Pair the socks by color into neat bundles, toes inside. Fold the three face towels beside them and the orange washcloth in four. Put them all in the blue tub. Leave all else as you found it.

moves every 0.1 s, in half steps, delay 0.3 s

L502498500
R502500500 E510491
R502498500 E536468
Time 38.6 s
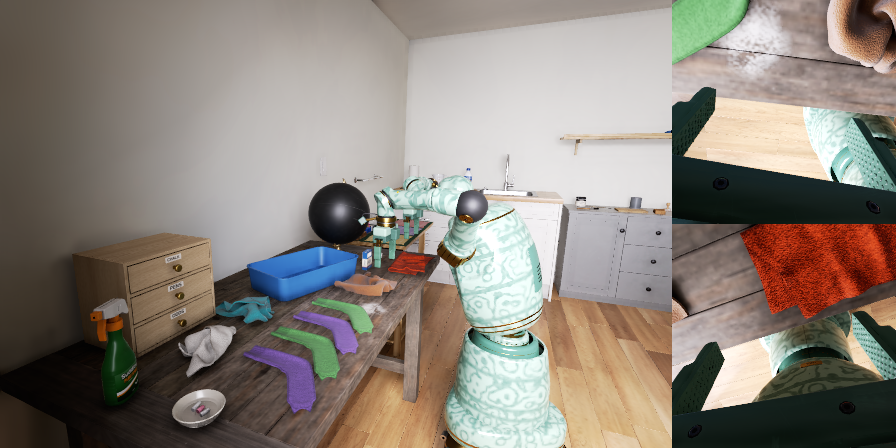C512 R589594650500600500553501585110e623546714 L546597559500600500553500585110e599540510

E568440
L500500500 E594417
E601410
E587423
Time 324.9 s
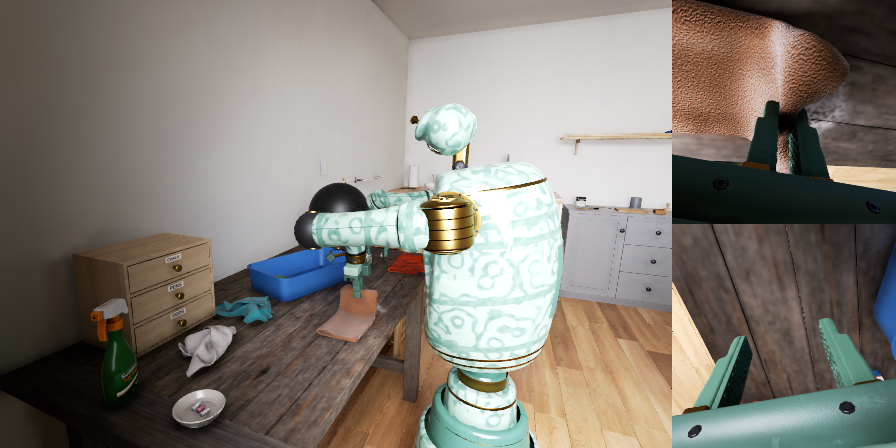C512 R546603607500600500410500544058e617549615 L520619539509597521541477588011e487548464

L477494447522500490500
L477504447523500491500
L477514447522500490500
L476526449522500490500
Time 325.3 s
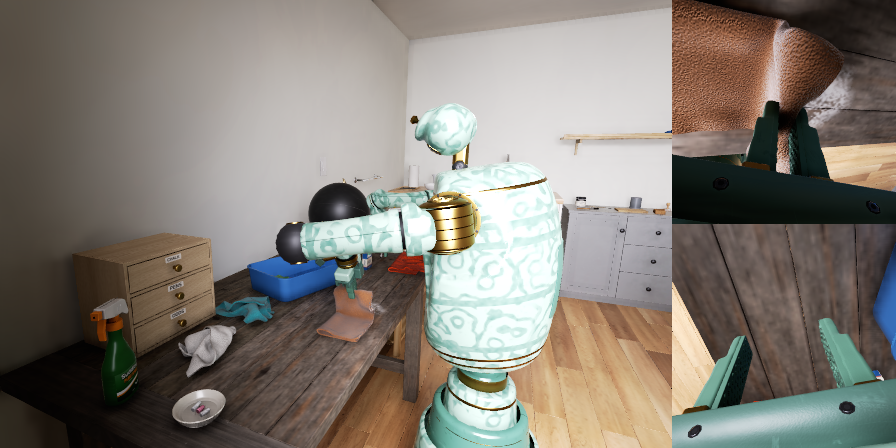C512 R546603607500600500410500544058e617549615 L515617528517592536538460583011e480552442

L477532451522500490500
L481534456516500492500
L485534463513498494500
L485536469511498495500
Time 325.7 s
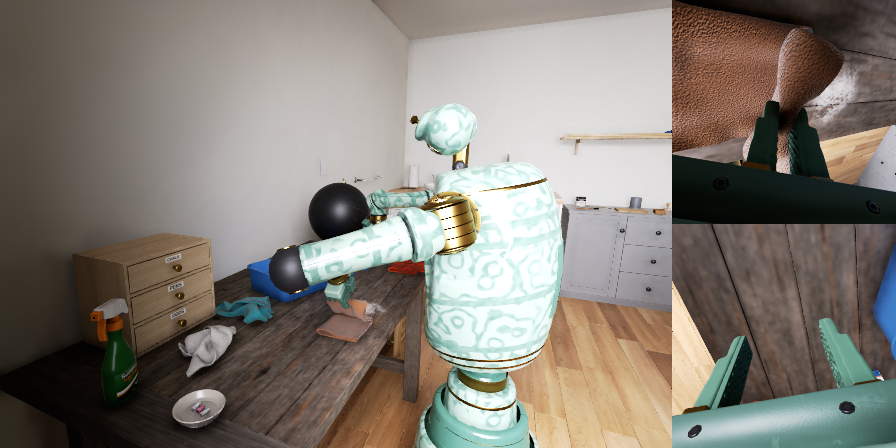C512 R546603607500600500410500544058e617549615 L510622517524583551535444575011e482561420

L488534475509500496500
L492522484
hold
hold
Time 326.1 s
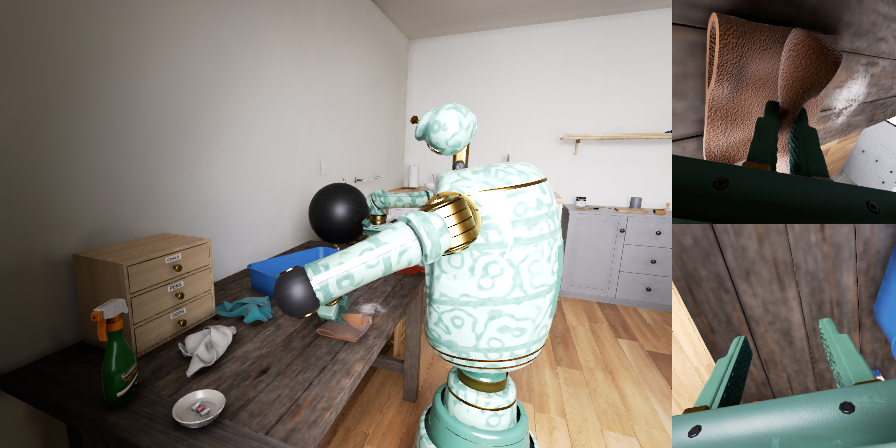C512 R546603606500600500410500544058e617549615 L507629509527577558532436570011e486566409

hold
L506498504
L511498508
L511500508
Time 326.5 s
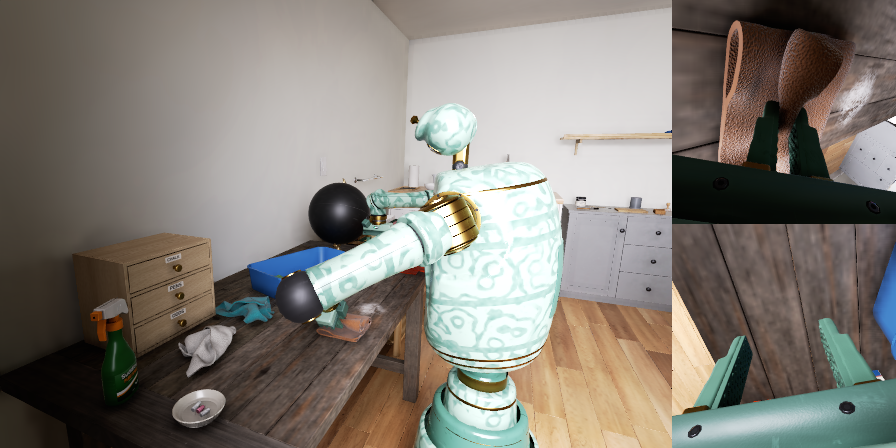C512 R546603607500600500410500544058e617549615 L506630509527577558532436570011e486566409

L509500505502500499510
L505498502
hold
L500496500
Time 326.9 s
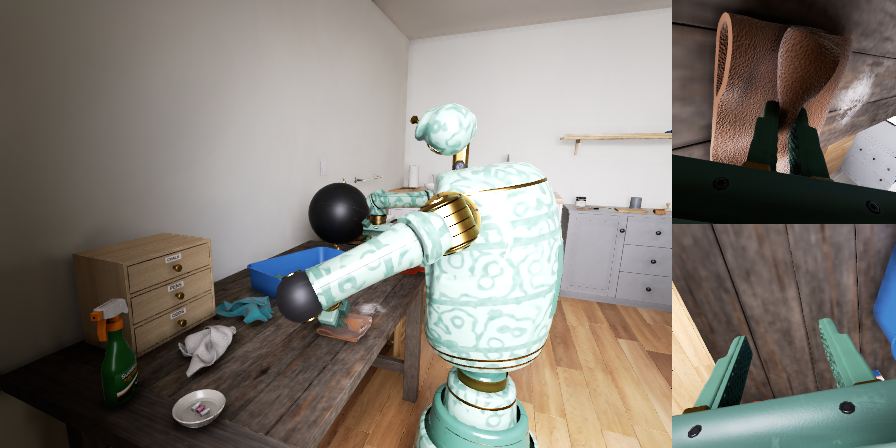C512 R546603607500600500410500544058e617549615 L508630510527577558532436570021e486567410

L500494500500500500512
hold
L501498497498500501500
L499500494495500503497
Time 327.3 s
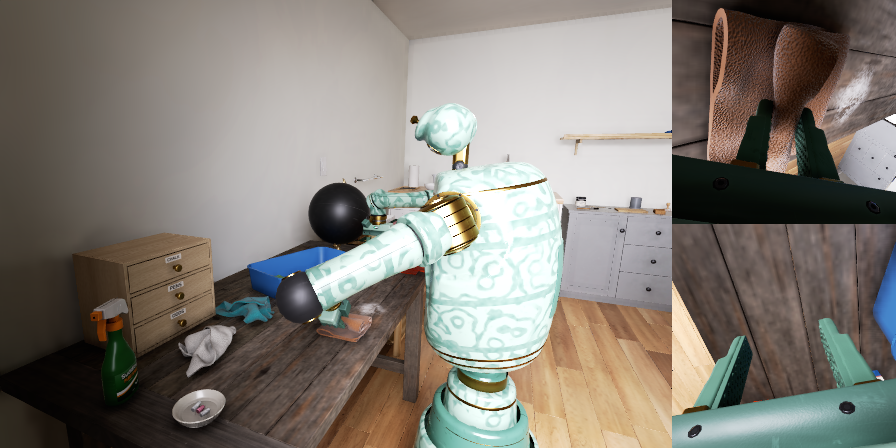C512 R546603607500600500410500544058e617549615 L508630510527577558532436570033e486567410

L496500491493500503500
L494500487491500504500
L492502479489500505500
L491504476489500505500
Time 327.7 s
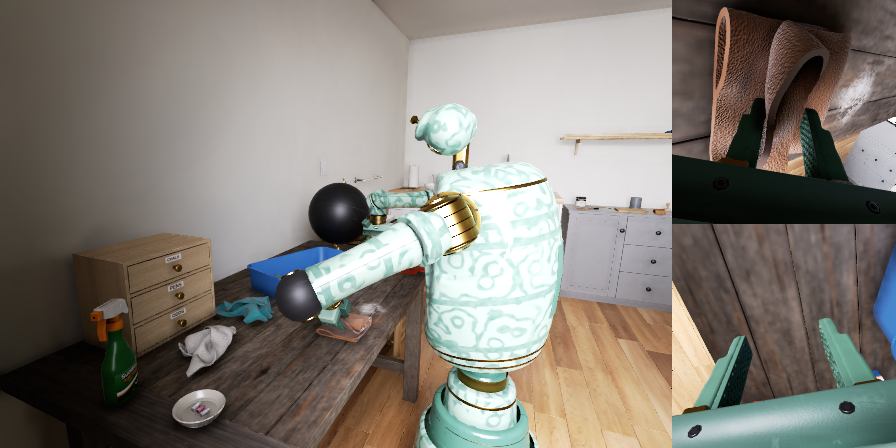C512 R546603607500600500410500544058e617549615 L508629509526579556533438572030e486566410

L489504472491500504500
L485502469491500504503
L485502468489500505500
L484502466489500505497
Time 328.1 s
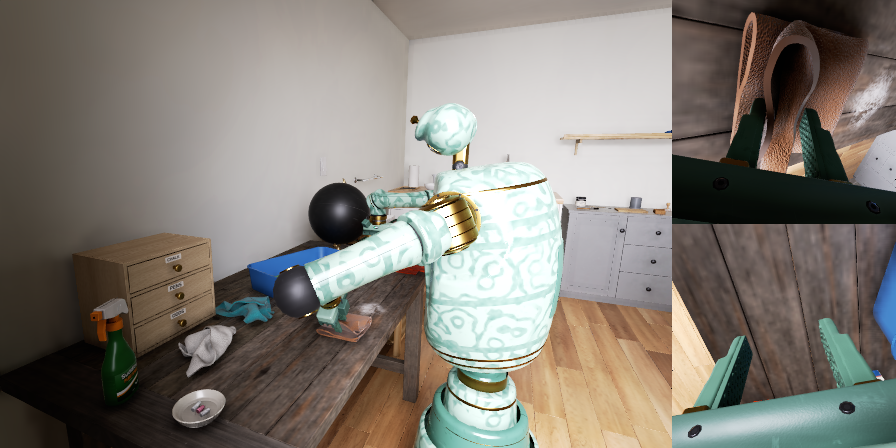C512 R546603607500600500410500544058e617549615 L506630504523584550535445576030e485563408

L482500467489502505500
L482490467486506509505
L478478464484508512508
L475462461484510512500
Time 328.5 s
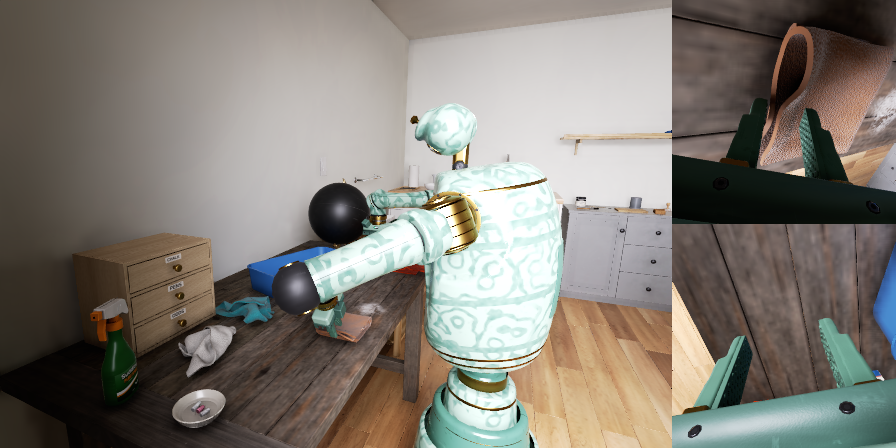C512 R546603606500600500410500544058e617549615 L502630497520588543537452580030e485560405

L476452458484512512500
L474450459484512512500
L476454463483512510504
L477464466485518510500
